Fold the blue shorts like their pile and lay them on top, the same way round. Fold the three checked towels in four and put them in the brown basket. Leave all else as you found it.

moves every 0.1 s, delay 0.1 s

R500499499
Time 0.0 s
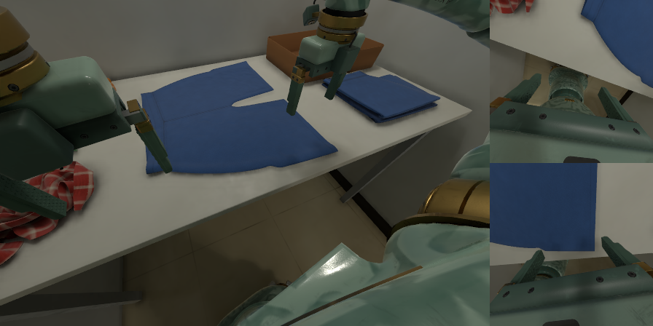C552 R539555336500600501586500552110e606517315 L461546275500600500585500553110e405486229 E469553

E509498
L500499499 E532495
E565489
E598483
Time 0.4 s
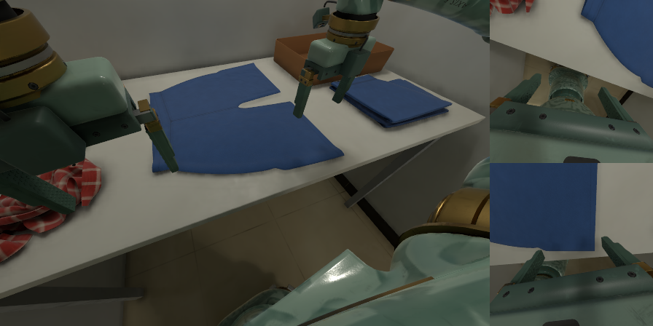C551 R546555333500600500589500546110e611517308 L464546278500600500588500547110e405486236 E473552

E624479
E638477
E637477
E621479
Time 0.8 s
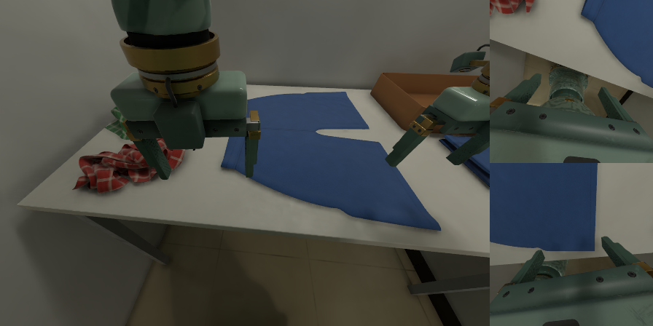C546 R590557297500600501600500496110e634519243 L491548289500600500600500497110e420488281 E503547

E593484
E557490
hold
hold
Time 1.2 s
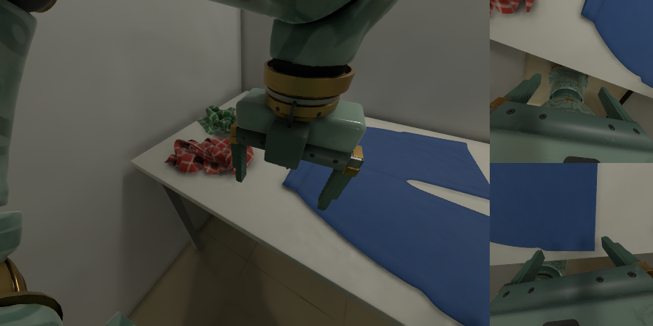C543 R608558259500600501591500459110e629520192 L514549288500600500592500460110e445489307 E525543

hold
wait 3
L500499499
R500496499 L500496499
R500491499e499494499 L499491498e498489494
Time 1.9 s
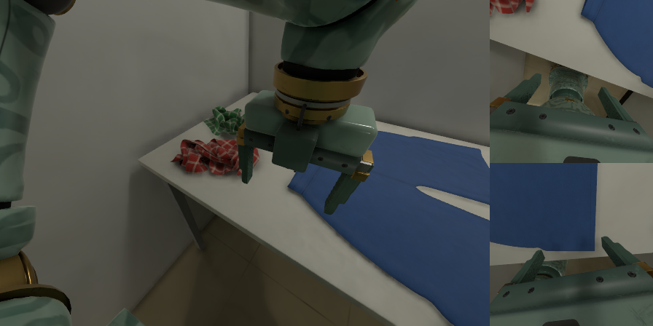C542 R609558256500600501590500457110e629520189 L516549288500600500591500458110e446489308 E526543

R499485498e498487498 L499485498e497482491
R498479498501500499500e497482498 L499480498501500499500e497478490
R499475499e497479498 L499476498e497477490
R500474499e496476498 L499473499e497476489
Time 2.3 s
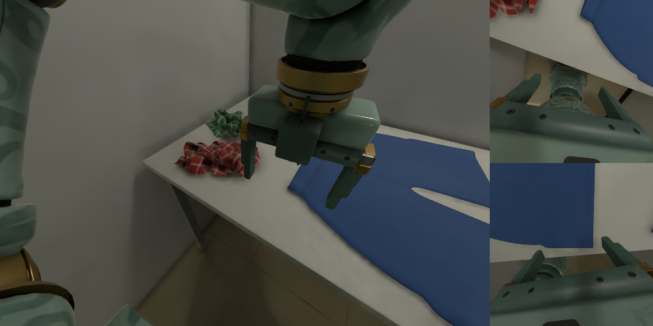C542 R610557259501600501590500457110e629521191 L517548290501600500591499458110e446488308 E526543

R500476499e496476498 L500476500e498477490
R499479499e496478498 L500479500e499479492
R499480500e496478498 L500480499e499480493
R500478500e496478498 L499479499e498479492
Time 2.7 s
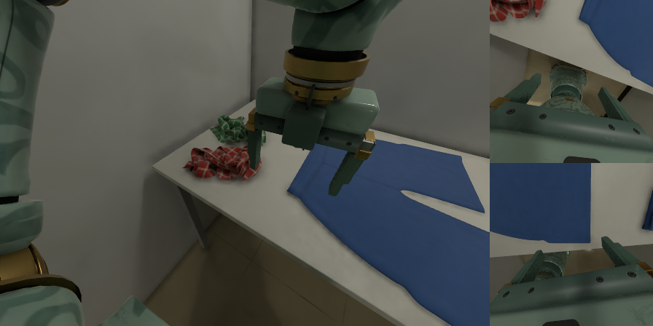C542 R612556263501600501590500457110e630520195 L519547295501600501591499458110e448488308 E526543

R500478500e496478498 L499478500e498479492
R499479500e496478498 L500479500e499480493
R499479500e496478498 L500479500e499480494
R500478499e496477498 L500478500e499479493
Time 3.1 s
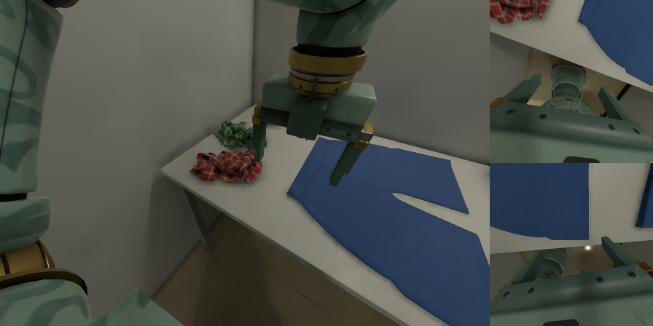C542 R614557268501600501590500457110e630520199 L521548299501600501591499458110e449488309 E526543

R500478499e496477498 L500478499e499479493
R500480500e496478498 L500480499e500480494
R500480501e496477499 L500479500e500480494
R500479500e496477499 L500479500e499480494
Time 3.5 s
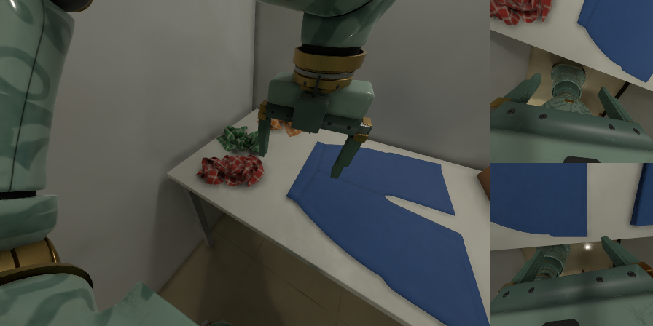C542 R616557272501600501590500457110e630519203 L523548303501600501591499458110e451489311 E526543

R499479500e496479499 L499479500e500481494
R500481500e497480499 L500481500e500482495
R500481500e497480499 L500482500e500482496
R500481500e497479499 L500481500500500500500e500481496
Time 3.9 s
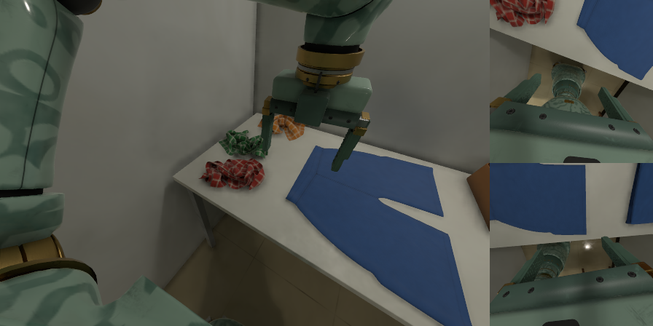C542 R618558276501600501590500457110e631519206 L525548307501600501591499458110e452489312 E526543

R500483500500500500500e497479499 L500483500e501482496
R500489500e498484500 L500489501e501486498
R500495501 L500495501
L500498501499500500500
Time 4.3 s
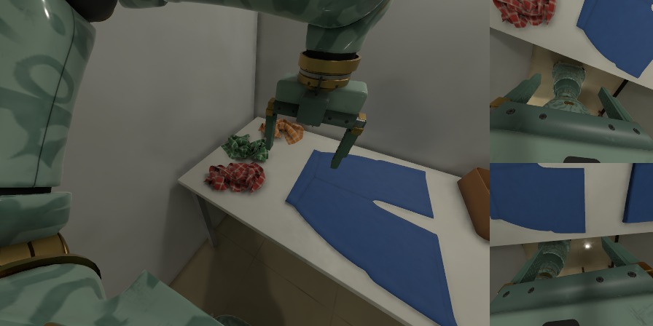C542 R620560280501600501590500457110e631520210 L526551311501600501591500458110e454491314 E526543

hold
R500498499500500500500 L500498499500500500500
hold
hold
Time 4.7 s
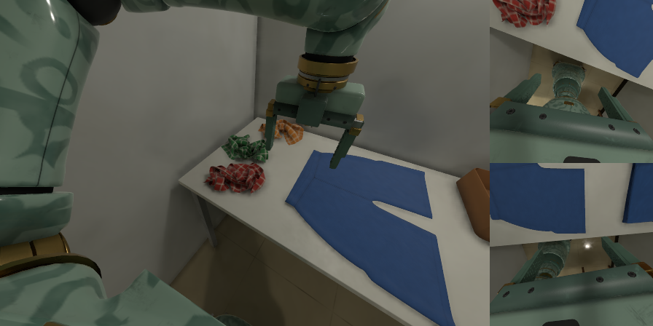C542 R620560280501600501590500457110e631520210 L527551311501600500591499458110e454491314 E526543

E490502
E466507
E432513
E399519
